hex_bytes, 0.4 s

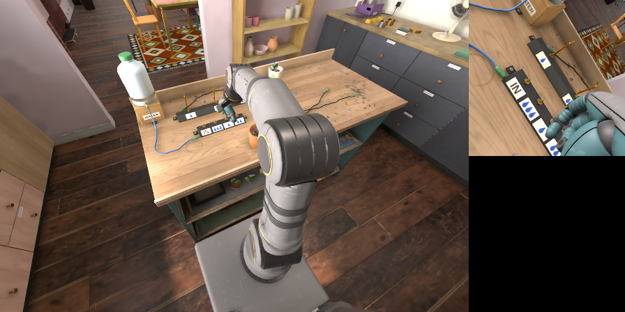R -19 448 525, 18 98 -6, -54 15 83, 16, tips 14 18 90, 15 57 91, 5 36 63. Base. Head -25 52. Camera 632, 0 79 61, 100 0 0

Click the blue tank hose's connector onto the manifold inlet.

A22B779C37755BC831D797FF8168007F48037FD7F7805801800800800800800
